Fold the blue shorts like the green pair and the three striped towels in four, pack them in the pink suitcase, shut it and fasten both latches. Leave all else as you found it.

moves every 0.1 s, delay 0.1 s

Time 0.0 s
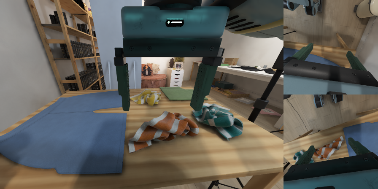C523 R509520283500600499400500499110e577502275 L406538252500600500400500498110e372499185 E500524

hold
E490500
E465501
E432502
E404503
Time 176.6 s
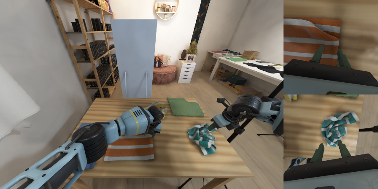C534 R600610332502596526596491526046e642541254 L510644342490599507598511481046e456576292 E497534

L480484519504517498500
L481484519504516499500
L481484519504517499500
L483485517504516499500
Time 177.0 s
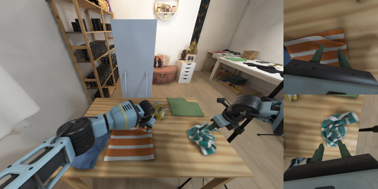C534 R600610332502596526596491526046e642541254 L500636352496598517588511455046e442571295 E497534

L489490510503510499500
L496496504
hold
hold
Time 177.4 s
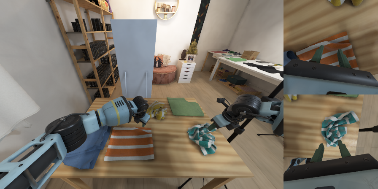C534 R600610332502596526596491526046e642541254 L496632355500598521582512444046e438570295 E497534

B501500500
B509500499
B524500497
L500502502 B539500495
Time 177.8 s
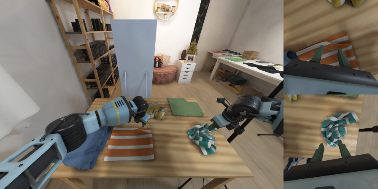C534 R600609332502596527596491526046e642541257 L496632356499598521582512445046e438570299 E497534

B544499495
L499503503499500500500 B539499495
B524500497
hold
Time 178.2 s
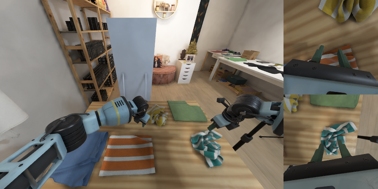C534 R600610331502597526596491526046e642540253 L496633354499598520583512445046e438570293 E497535

hold
hold
hold
L500502503
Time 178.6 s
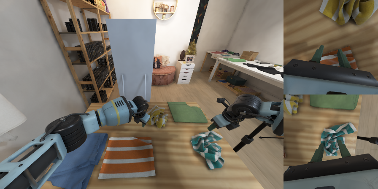C534 R600609332502596526596491526046e642541255 L496632355499598521582512445046e438570296 E497534

hold
hold
hold
hold
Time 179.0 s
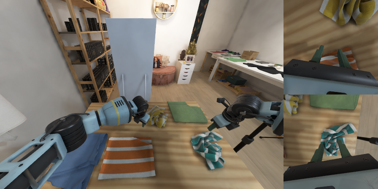C534 R600610332502596526596491526046e642541254 L496632355499598520582512445046e438570295 E497534

hold
R480508498498501502496 L489499497500498499500
R459516496496503503500 L478497493500496498500
R449520496495504503500 L472498492500496497500
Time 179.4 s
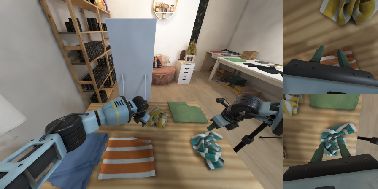C534 R594612331500597524597493525042e639540260 L493632354500598521584512446046e432570295 E497534

R450519496495504504500e480496535 L473498493500496496500
R452519495495503504500 L474497493500496497500
R452519495495503504500 L475497492500496497500
R451520496495503504500 L475498492500496497500
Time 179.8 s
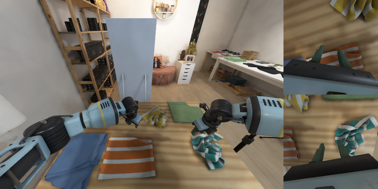C534 R576619329497598518598499521042e632539271 L483631351503598521587508451046e421571293 E497535

R451520496495503504500e471506533 L473498492500495497500
R452519496495504504500e469506531 L474497493500495497500
R452519496495504504500e468509529 L474497493500496497500
R451519496496503504500e467513527 L474498492500496498500
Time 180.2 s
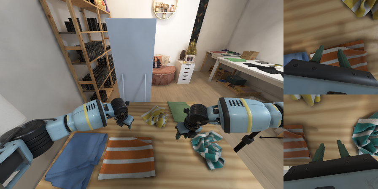C534 R552629327492599510599507515042e616543288 L471629347506597522591504458046e406572288 E497534

R451519496496503504500e466515525 L474498492500495498500
R451519496495503504500e465516522 L474497493500495497500
R451519496495504504500e464517520 L474497493500496497500
R451519497496504504500e463518517 L474497493500496497500
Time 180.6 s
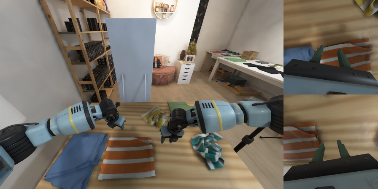C534 R533636325488599504599512510042e605548296 L461628344508597523593501463046e398571283 E497535

R455519496496503504500e465518514 L476499492500496497500
R471510498e478511507 L485497496
R490504499499501501500 L495500498
hold
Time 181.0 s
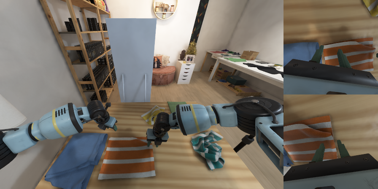C534 R515643324483599499598517505042e591555302 L452627341511597524595498468046e389571278 E497535

hold
hold
hold
R500508502500499498500
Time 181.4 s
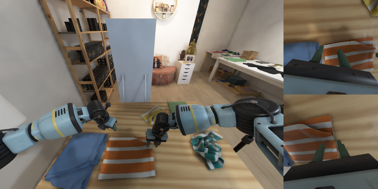C534 R515643324483598499598517504042e591555302 L452627341510597524595498468046e389571278 E497534

R500517503500500497500
R500522504500500497500
R499520504501500497500
R499516502
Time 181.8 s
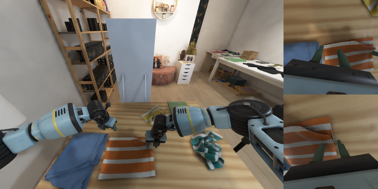C534 R515650325486599499599514505042e586559303 L452627341510597524595498468046e389571278 E497534

R499512501500500499500
R501507500
hold
hold
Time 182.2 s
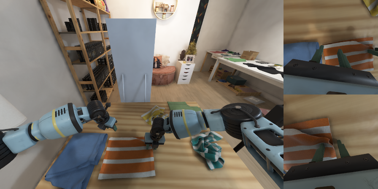C534 R515655326488599499599512505042e585561303 L452627341510597524595498468046e389571278 E497534

hold
R497500500500500501486
R494500500500500502500
R495500500
hold
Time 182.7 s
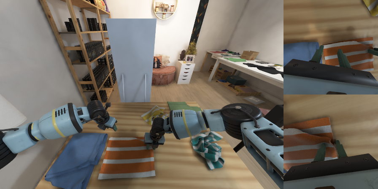C534 R514655326486599499599514505028e585562303 L452627341510597524595498468046e389571278 E497534

hold
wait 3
R497500500500500500490
R494499500500500500490
R495500500500500500490
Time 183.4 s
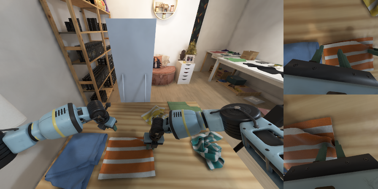C534 R512654326486599499599514505018e584562303 L452627341510597524595498468046e389571278 E497534

R498500500500500500497
hold
hold
hold
hold
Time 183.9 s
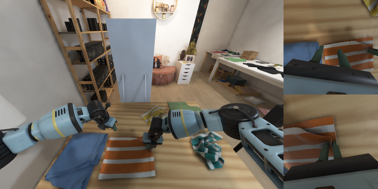C534 R512654326486599499599514505015e583562303 L452627341510597524595498468046e389571278 E497534

R498500500500500500493
R496500500500500500493
R497500500500500500495
hold
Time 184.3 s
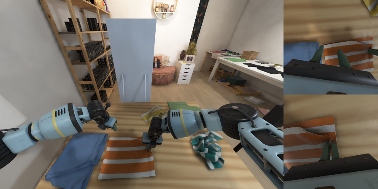C534 R511654326486599499599514505004e583562303 L452627341510597524595498468046e389571278 E497534

R501502500
hold
R501501500500500500500
R500494499500500504500
R499487498500500508500
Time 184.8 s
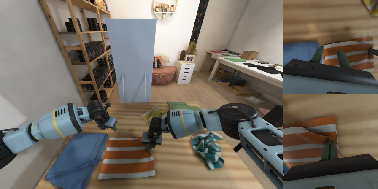C534 R510653325483599499599517505003e584562303 L452627341510597524595498468046e389571278 E497534

R499483497500500510500
R498482497499500510500e519493496
R497482497499500510500
R497482497500500510500
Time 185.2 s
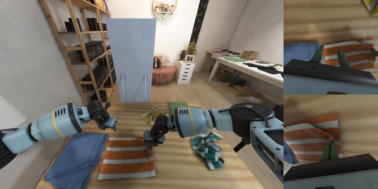C534 R510646324471596499596529504003e590560301 L452627341510597524595498468046e389571277 E497534

R498481497500500510500
R498482497499500510500
R499489498
R499497500500500502500
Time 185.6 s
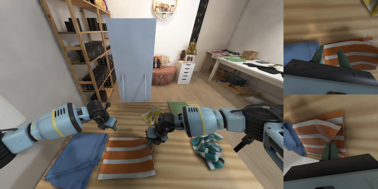C534 R509638323458591498591542504003e599558298 L451627341510597524595498468046e389571278 E497534

hold
R500501500
hold
hold
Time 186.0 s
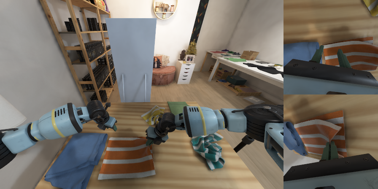C534 R509638323458591498591542504003e599558298 L452627341510597524595498468046e389571277 E497534

hold
hold
hold
hold
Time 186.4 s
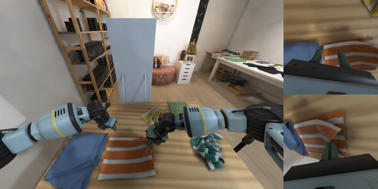C534 R509638323458591498591542504003e599558298 L452627341510597524595498468046e389571277 E497534

hold
hold
R501505501500500502500
R502510502
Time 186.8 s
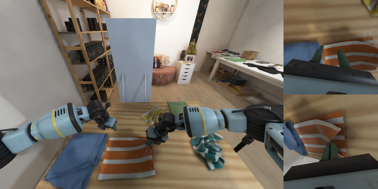C534 R509639323457590498590543505003e599559298 L452627341510597524595498468046e389571277 E497534

R503512502500500503500
R503512503500500503500
R503512503500500503500
R502512503
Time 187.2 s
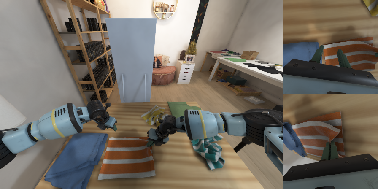C534 R510644324454589498589546504003e600562297 L452627341510597524595498468046e389571277 E497534

R502512503500500502500
R502512503500500503500
R503512504
R503511503500500502500
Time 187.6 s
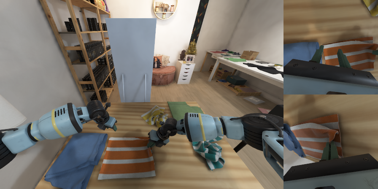C534 R511649325452587498587549505003e600566296 L452627341510597524595498468046e389571277 E497534

R501507501
hold
hold
hold
hold
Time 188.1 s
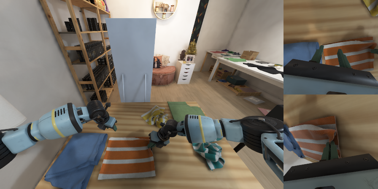C534 R511651326450587498587550505003e601569295 L452627341510597524595498468046e389571277 E497534

R500500500500500501525
hold
R500500500
hold
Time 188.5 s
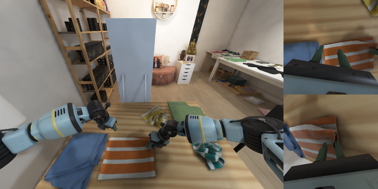C534 R511651326450586498586550505028e601569295 L452627341510597524595498468046e389571277 E497534

R501500500499500498500
R507500500500500492500
R514500501501500486500
R518499501501500483500e489480509
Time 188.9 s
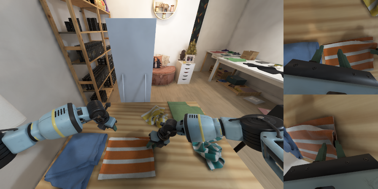C534 R514651326459591498591541505028e599566297 L452627341510597524595498468046e389571277 E497534

R518497501500500484500e489480509
R513485501500500490500
R508475500
R505467501
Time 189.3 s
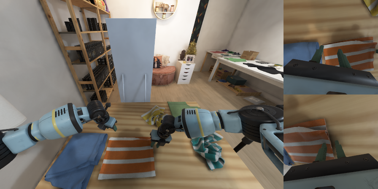C534 R520647326474596499596526505028e597560299 L452627341510597524595498468046e389571277 E497534

R505470500
R503482499
R501493500
hold
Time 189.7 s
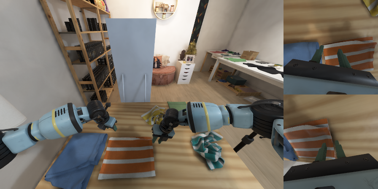C534 R522637326474596499596526505028e601553298 L452627341510597524595498468046e389571278 E497534

hold
R496509503500500497514
R492518505500500494500
R491523506500500493500
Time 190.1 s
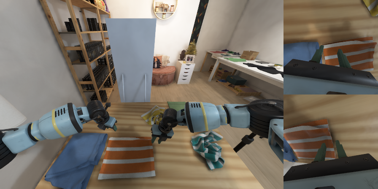C534 R520641327478597498597522505042e597555300 L451627341510597524595498468046e389571278 E497534

R492522506501500492500
R493521506501500492500
R492520505501500494500
R495517503500500496500e483506504
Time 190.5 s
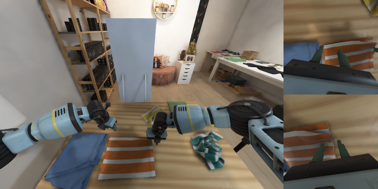C534 R516650330488599499599512505042e586559303 L452627341510597524595498468046e389571278 E497534

R498511501
R500507501
R500507500
R500505500
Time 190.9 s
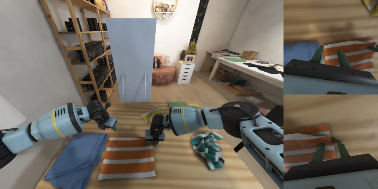C534 R516653330490599499599510505042e583560303 L452627341510597524595498468046e389571278 E497534

hold
hold
hold
R497500500500500502484
R493500500500500504500
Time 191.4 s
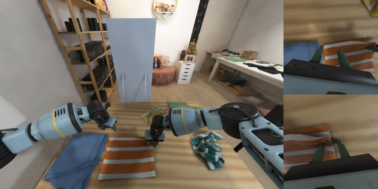C534 R516654330489599499599511505041e583561303 L452627341510597524595498468046e389571278 E497534

hold
hold
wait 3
R497499499500500500490
R494499499500500500490
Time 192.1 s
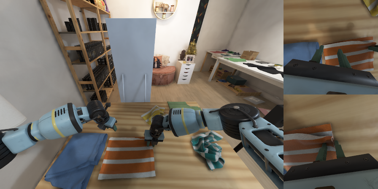C534 R514654330486599499599514505026e584562303 L452627341510597524595498468046e389571277 E497534

R495499500500500500492
hold
R500501500500500500503
hold
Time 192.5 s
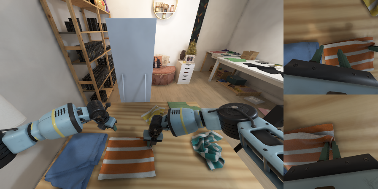C534 R512654330486599499599514505012e582562303 L452627341510597524595498468046e389571277 E497534

hold
hold
R498499500500500500493
R497499500500500500493
R497499500500500500493
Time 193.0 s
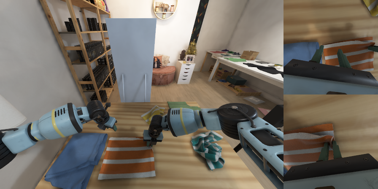C534 R512654330486599499599514505007e582562303 L452627341510597524595498468046e389571277 E497534

hold
R500501500
hold
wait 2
R500497500507499503500
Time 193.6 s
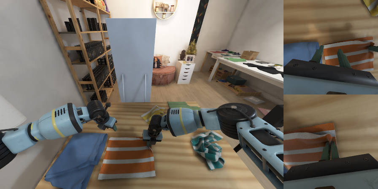C534 R511654330486599499599514505005e582562303 L452627341510597524595498468046e389571278 E497534

R500493499513499506500
R499490498516498507500
R499490498516498507500
R498489499516498507500e518498494
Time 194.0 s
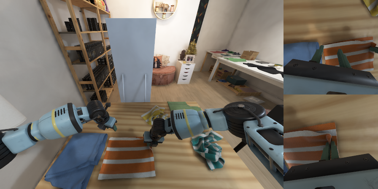C534 R511651329478596517597520510005e589559302 L452627341510597524595498468046e389571278 E497534

R499489499516498508500e519502492
R499489498516498508500
R499490498516498507500
R499489499516498507500
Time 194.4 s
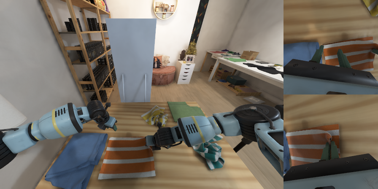C534 R511647329467587538594527519005e597563298 L452627342510597524595498468046e389571278 E497534

R499488499516498507500e517516488
R499492499510499504500
R499497500
hold
